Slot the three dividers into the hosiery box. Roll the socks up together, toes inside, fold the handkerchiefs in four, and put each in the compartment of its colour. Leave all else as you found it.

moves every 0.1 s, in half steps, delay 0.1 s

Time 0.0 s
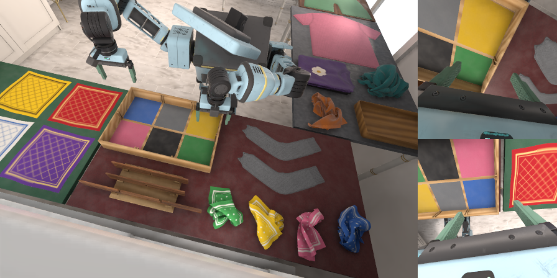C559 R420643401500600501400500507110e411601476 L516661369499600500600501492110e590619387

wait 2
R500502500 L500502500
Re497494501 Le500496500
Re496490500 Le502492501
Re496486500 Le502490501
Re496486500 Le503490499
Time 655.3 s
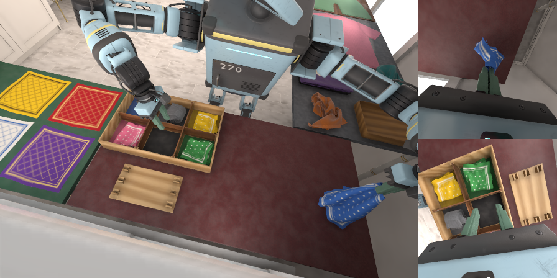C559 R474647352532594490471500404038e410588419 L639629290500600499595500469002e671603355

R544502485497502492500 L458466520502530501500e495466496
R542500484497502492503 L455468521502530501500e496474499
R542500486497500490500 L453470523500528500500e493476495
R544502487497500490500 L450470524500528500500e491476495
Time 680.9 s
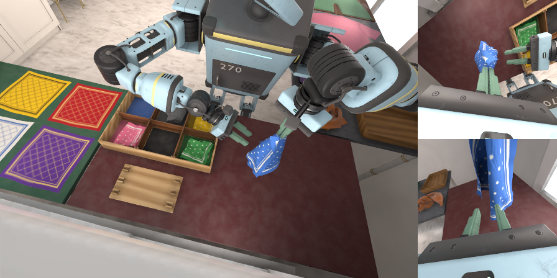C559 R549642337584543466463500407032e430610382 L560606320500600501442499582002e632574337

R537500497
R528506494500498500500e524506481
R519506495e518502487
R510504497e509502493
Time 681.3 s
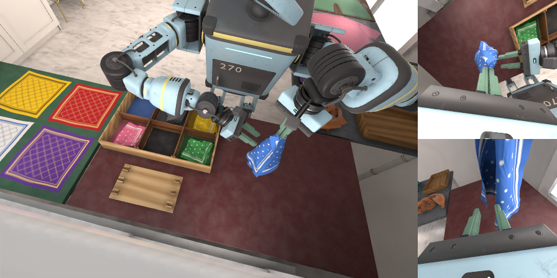C559 R556642336585542468465500406032e436612377 L560606320500600501442499582002e632574337

hold
hold
hold
R500500500
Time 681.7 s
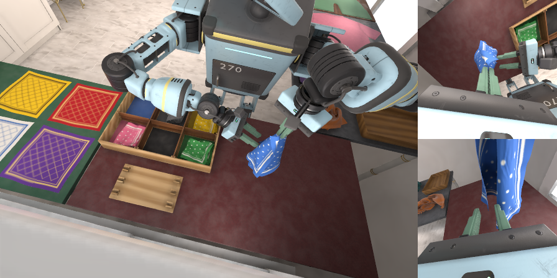C559 R557643336585542468465500406032e437612376 L560606320500600501442499582002e632574337

hold
hold
hold
hold
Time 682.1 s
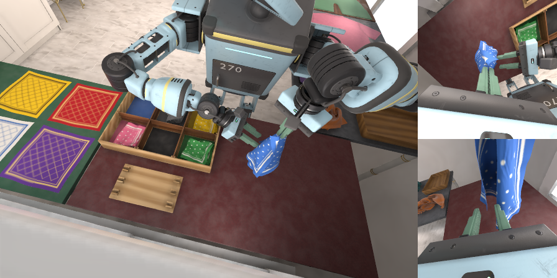C559 R557643336585542468465500406032e437612376 L560606320500600501442499582002e632574337

hold
hold
hold
hold
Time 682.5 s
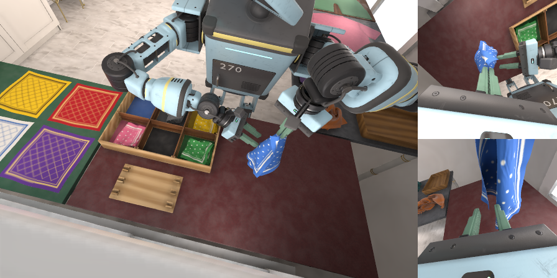C559 R557643336585542468465500406032e437612376 L560606320500600501442499582002e632574337

hold
hold
hold
hold
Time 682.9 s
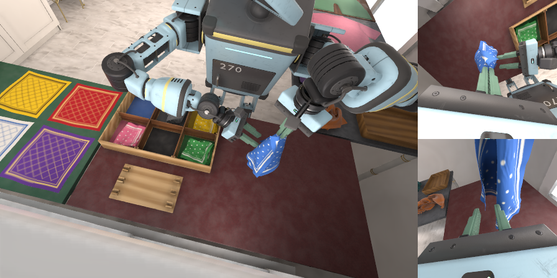C559 R557643336585542468465500406032e437612376 L560606320500600501442499582002e632574337

hold
hold
hold
hold
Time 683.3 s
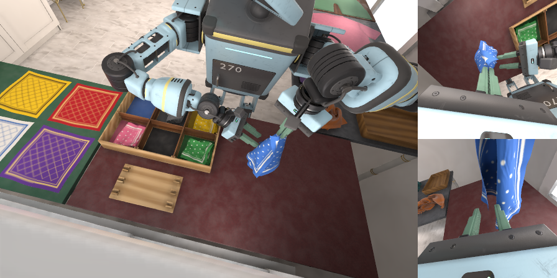C559 R557643336585542468465500406032e437612376 L560606320500600501442499582002e632574337

R514504497500500500496
R528506494500500500494
R533508491
R529506492 L500500500
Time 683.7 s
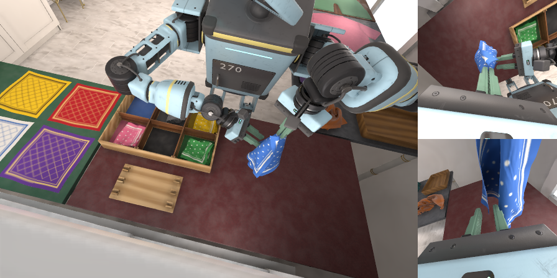C559 R561644335585542468465500406026e439614375 L560606320500600501442499582002e632574337

R517504496
hold
R500500500
hold
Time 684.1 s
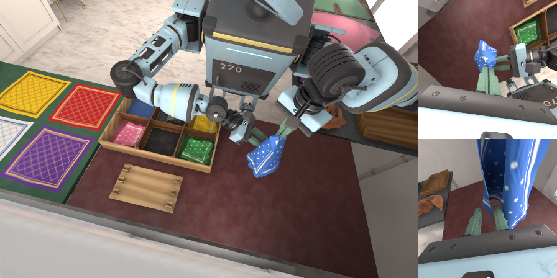C559 R564644334585542468465500406026e443616373 L560606320500600501442499582002e632574337

hold
R500500500500500500474
hold
hold
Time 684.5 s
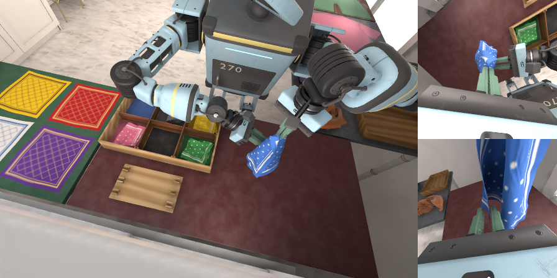C559 R564644334585542468465500406002e443616373 L560606320500600501442499582002e632574337

hold
hold
hold
hold
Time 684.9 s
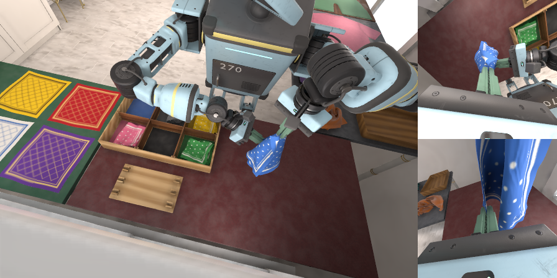C559 R564644334585542468465500406002e443616373 L560606320500600501442499582002e632574337

hold
hold
hold
hold
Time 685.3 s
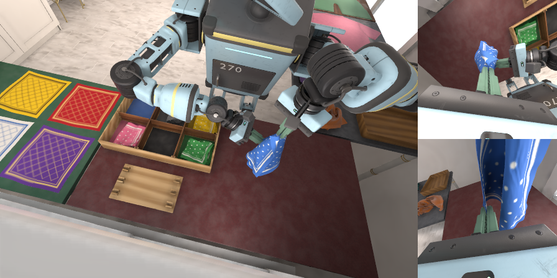C559 R564644334585542468465500406002e443616373 L560606320500600501442499582002e632574337

hold
hold
R497500501501500503500 L504502501500494500500
R496498500502500507500 L506504500498486499500
R496496500505498510500 L510506502498478499500
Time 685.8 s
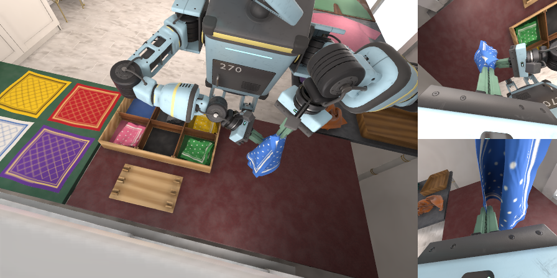C559 R564644334585543468465500406002e443615373 L560607320500600501441499580002e632574337

R493494502506498513500 L514506503500472500500e517496506
R491494501505498515500 L515506501500468500500e521496508
R490496503505498515500 L515508501500468500500e517498506
R491494501505498515500e508448495 L515508501500468500500e515498506
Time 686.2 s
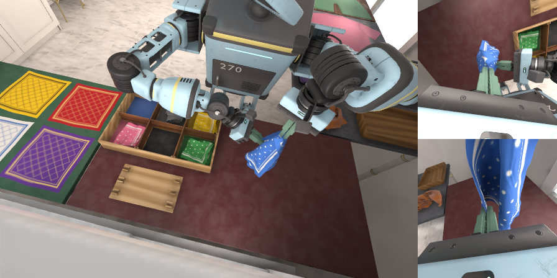C559 R562643334580552471466499406002e444606371 L563608321500600500426500567002e635574338

R491494501505498515500e510448497 L514508503500468500500e514500508
R489492500505498515500 L514504503500468500500e517498506
R489498500505498515500 L515508501500468500500e515500506
R491494501505498515500 L515508501500468500500e515500506
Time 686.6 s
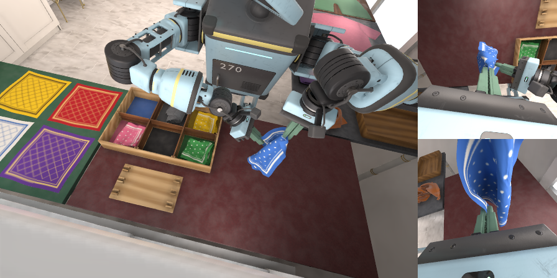C559 R560643335574561474467499406002e445596370 L566610321500600500412500547002e639573339

R490494503507498516500 L514508503500468500500e517500506
R489494500505498515500 L514506503500468500500e514496508
R489494500506498513500 L514508503501468498500
R490494503506498513500 L514510503501468498500
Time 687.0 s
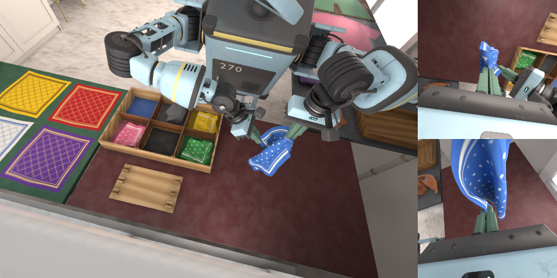C559 R557641334567570477468499405002e447589370 L569611322500600500403500524002e642573341

R491492501505498515500 L513506501500470500500
R491494501505498515500e513474499 L513508501500468500500
R491494501505498515500 L514510503500468500500
R489494500505496515500 L514510503500468500500
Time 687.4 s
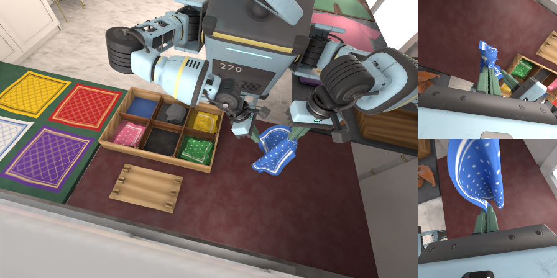C559 R555640335560578481470500405002e450585370 L572613322500600500400500500002e644573342

R491492501505496515500 L512510502500468500500
R491492501505498515500 L512510502500468500500
R489494500505500515500 L512510502500470500500e514494509
R490494503505498515500 L512512502500470500500
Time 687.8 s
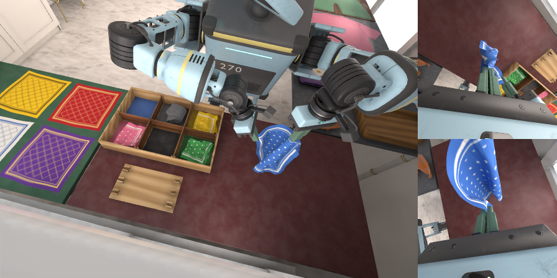C559 R553638335551585485472500404002e453581369 L575615323500600500403500476002e647574343

R490492503503498514500 L512512502500468500500
R491492501505498515500 L512512502500468500500
R491492501504498517500 L510512502500468500500
R491492501504498517500 L510514502500468500500
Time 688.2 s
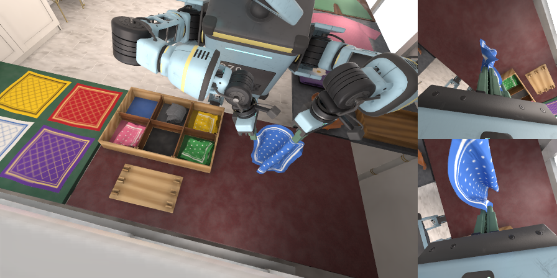C559 R550637335541591488473500404002e456578369 L577618324500600500411500454002e650574345

R491492501503498514500 L509514504500468500500
R491492501505498515500 L509514504500468500500
R491490501504496517500e523480500 L512514502500468500500e512500507
R494490500505496515500e523478500 L512514502500470500500e512496509
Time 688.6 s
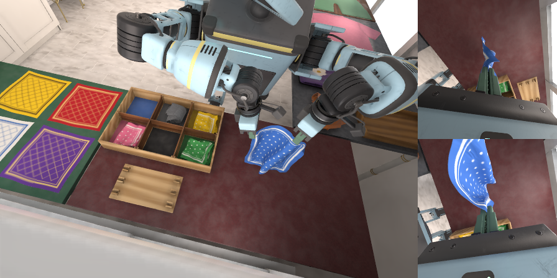C559 R548635335530595492474500403002e460575368 L579621324501600499425500433002e652575346

R491492501503498514500e519482501 L509514504499470502500
R491492501502498516500 L509514504500468500500
R491492501504498517500 L510514502502468501500
R491490501505498515500 L510514502500468500500
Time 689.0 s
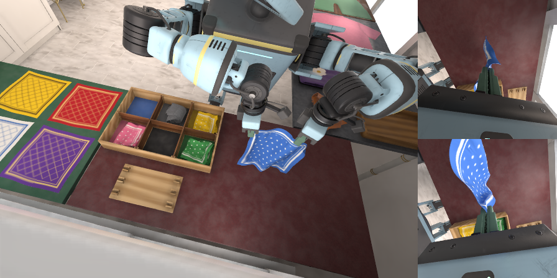C559 R546633335519598495476499403002e465570368 L582624325500600499443500418002e655575347

R491490501505498515500 L510514502500468500500
R491490501505498515500 L509514504500468500500
R491492501505498515500 L509514504500470500500
R492494499501498513500 L508512501500476500500
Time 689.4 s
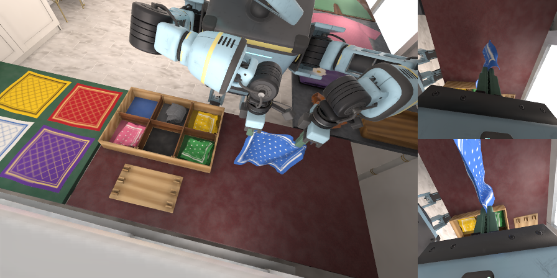C559 R544631335507600498477500403002e470568368 L584627325500600499465500406002e657576348

R496494500501498509500 L506508500500482500500
R497496501 L504504501500490500500
R499498502502500501500
R500500500
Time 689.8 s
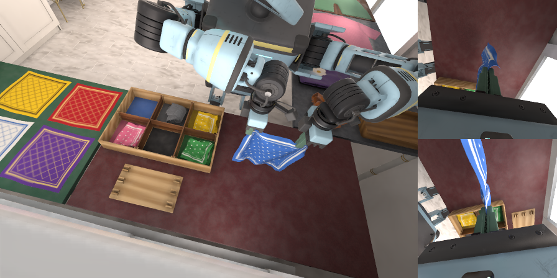C559 R543629335500600500478500402002e473567368 L585629326500600499478500402002e658577349

hold
hold
hold
hold
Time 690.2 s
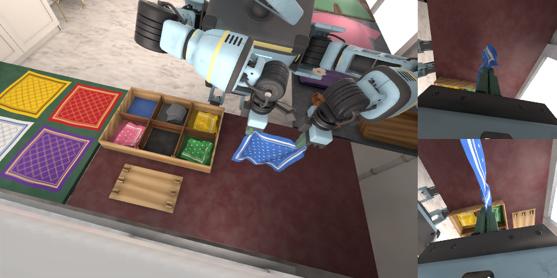C559 R543629335500600500478500402002e473567368 L585629326500600500478500402002e658577349

hold
hold
hold
hold
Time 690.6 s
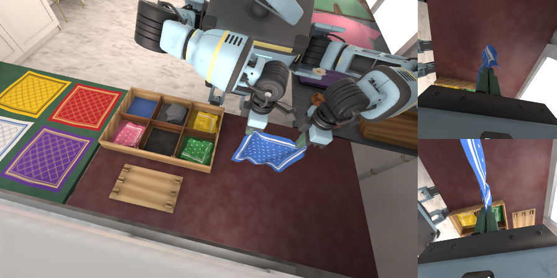C559 R543629335500600500478500402002e473567368 L585629326500600499478500402002e658577349

hold
hold
hold
hold
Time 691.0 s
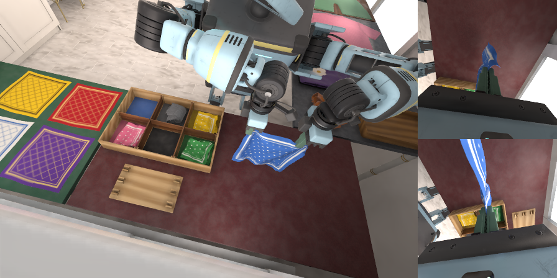C559 R543629335500600500478500402002e473567368 L585629326500600499478500402002e658577349

hold
hold
hold
hold
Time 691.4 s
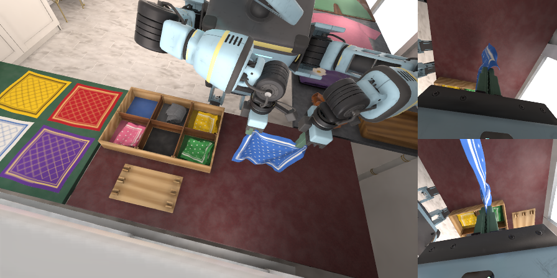C559 R543629335500600500478500402002e473567368 L585629326500600499478500402002e658577349

hold
hold
hold
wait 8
R501506513 L504506512500492500500
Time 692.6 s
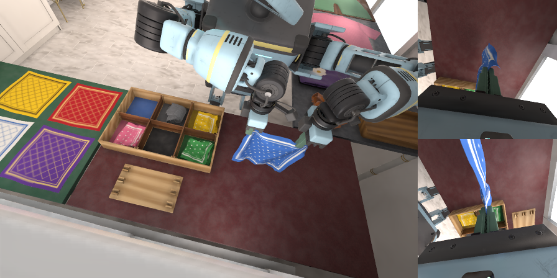C559 R543629335500600500478500402002e473567368 L585629326500600499478500402002e658577349

R506512528 L509512527500484500500e515498512
R511518543e498490506 L513516544502476501500e523500518
R512522552499498502500 L518522554502472501500e527506519
R511528545500498500500 L515530544502474501500
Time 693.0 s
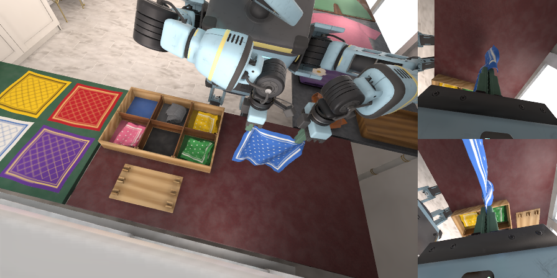C559 R545632342500600500478500402002e473566368 L587632333500600500491500400002e661577351

R507542526 L509540527504478500500
R500550496504500500500 L501548496504488500500
R494552472507500498500 L494552470504496500500
R491552458 L492554459505500498500
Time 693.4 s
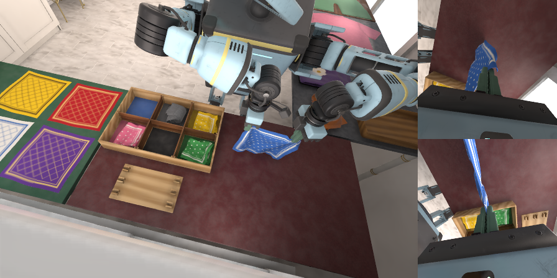C559 R545642346500600502478502402002e473569367 L589641336500600502504502400002e664581352

R489552455503500499500 L491552456e477516476
R489550455503500499500 L491550456502500501500e476514478
R489550455503500499500 L491550456502500501500
R489550455e514536486 L489550455503500499500
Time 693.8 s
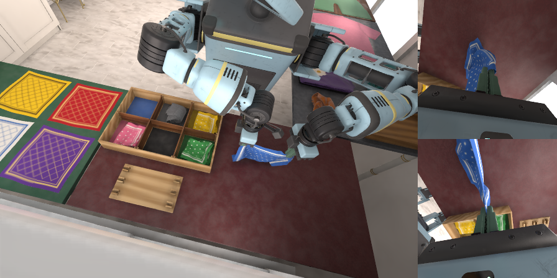C559 R543653336501600505478505402002e473578363 L587653326501600505504505400002e659585347

R490548453502500501500e517530489 L489548455
R490548453 L489548455
R489550455 L492550454500500500500
R487548454 L490548453
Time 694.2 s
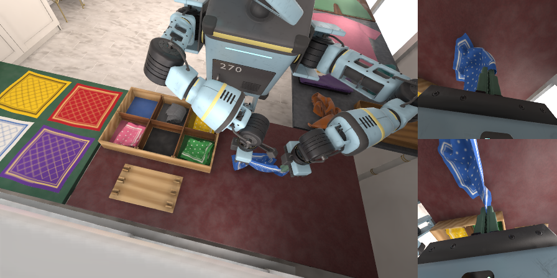C559 R541664326501600507478507403002e476586360 L584663316501600507504507400002e653589342

R487550454 L490548453
R488548453500500500500 L490548453
R488548453 L490546453
R489544451 L491542451e462522481
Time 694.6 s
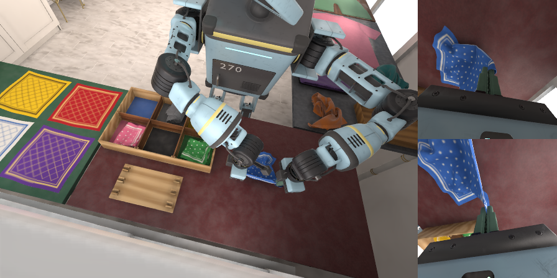C559 R539674315501600507479507403002e480596359 L582674306501600507504507400002e647595337

R489538451 L489538451e463518484
R489526457497500501500 L491526456497500501500
R491512467496500500500 L492512465496500500500
R496504481 L496502481
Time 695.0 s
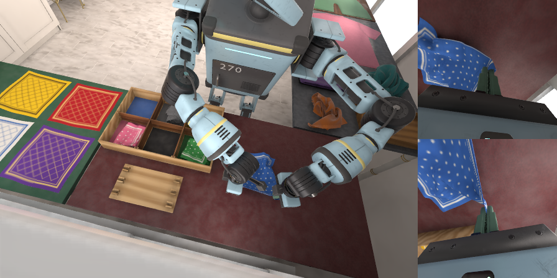C559 R536681305501600506479506402002e486605358 L580681296501600506504506400002e639600334

hold
L500500500
R500498500
hold
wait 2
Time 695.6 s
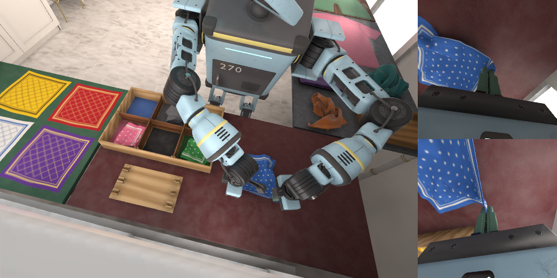C559 R536681304501600505479505402002e487606358 L580681294501600505504505400002e638601333

R502494507e496486500 L501492509500506500500
R504486517 L504486519500514500500
R506478528 L506478528497522501500
R507472537497500501500 L508474535497526501500
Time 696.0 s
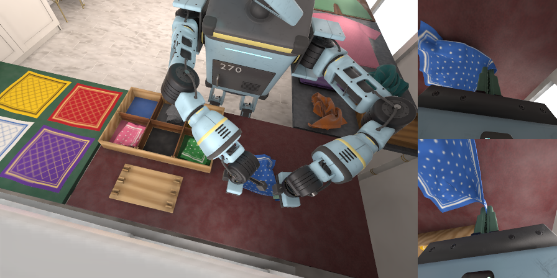C559 R537679306501600505478505402002e486603358 L580679297501600505497505400002e639600334

R508466540 L509468538499526502500
R510464540 L508466540499522502500
R509460538500500500500 L508460540500512500500e525474514
R508454540e482456508 L508456540500504500500e526470516
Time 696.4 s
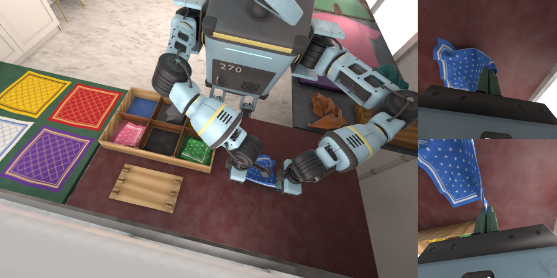C559 R539672315500600503478503402002e480596358 L582672305501600503479503402002e646596337

R510452540e486456509 L508454540
R510452540e488456510 L508452540
R510454540500500500500e488460510 L508454540500500500500
R511452538 L508452540
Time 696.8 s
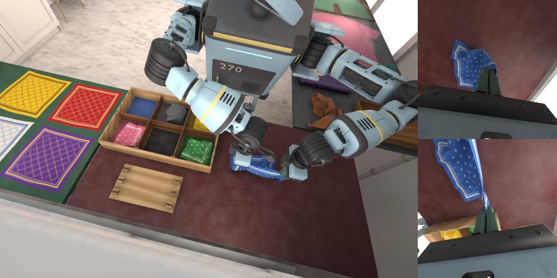C559 R541661325500600502478502403002e476584361 L584661315500600502479502402002e654589342

R509450538498498499500 L506450539
R508450535 L505450536500500500500
R507446533 L507446533
R507444531499500502500e496484505 L507446531497500501500e516474519
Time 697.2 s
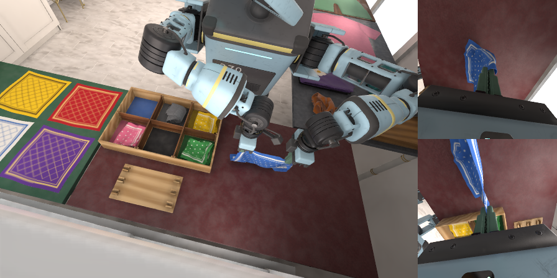C559 R542651332501600501478501402002e474579363 L586651322500600501479501402002e657586345

R506446528 L506446528
R505446526e501450520 L505444526e506486511
R505444521500500500500 L503444520e508478514
R504440517 L502442516e505470515
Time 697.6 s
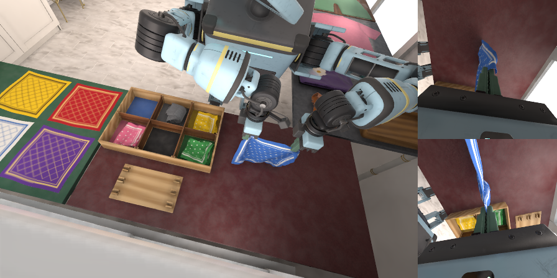C559 R544639338500600500478500402002e473572366 L587639328500600500479500402002e661582349

R502454511 L502454511
R500464504 L500464504
R501484503 L502482501
R500494500
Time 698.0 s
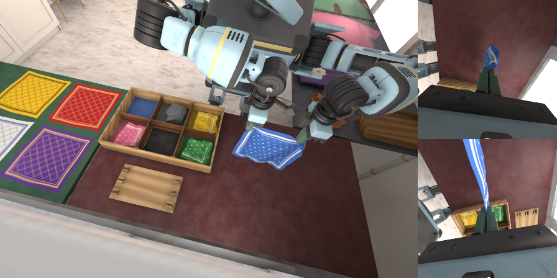C559 R544630340500600500478500402002e473566368 L587629330500600500479500402002e661577351

hold
hold
R500500500 L498500499500500500509
hold
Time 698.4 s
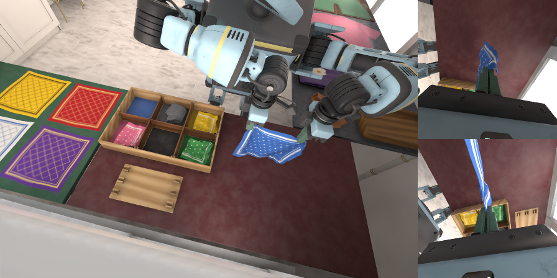C559 R544629340500600500478500402002e473565369 L588629331500600500479500402002e661577351

L500500500
hold
hold
hold
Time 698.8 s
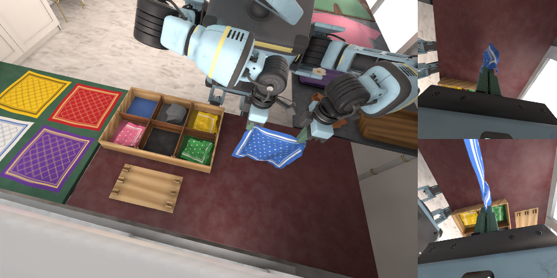C559 R544629340500600500478500402002e473565369 L587629330500600500479500402002e661577351

hold
hold
hold
hold
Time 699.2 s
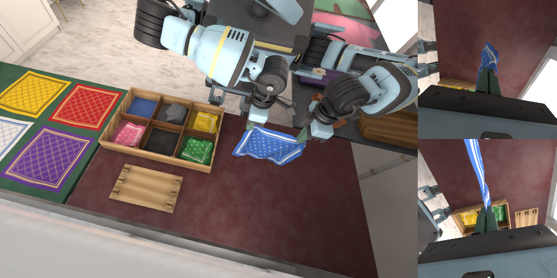C559 R544629340500600500478500402002e473565369 L587629330500600500479500402002e661577351

hold
hold
hold
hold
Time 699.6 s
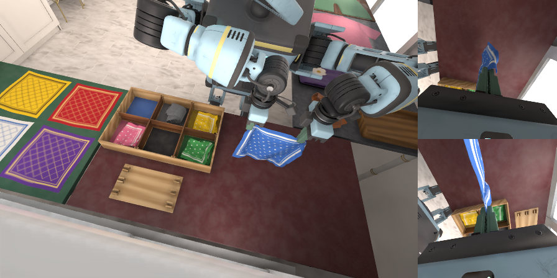C559 R544629340500600500478500402002e473565369 L587629330500600500479500402002e661577351

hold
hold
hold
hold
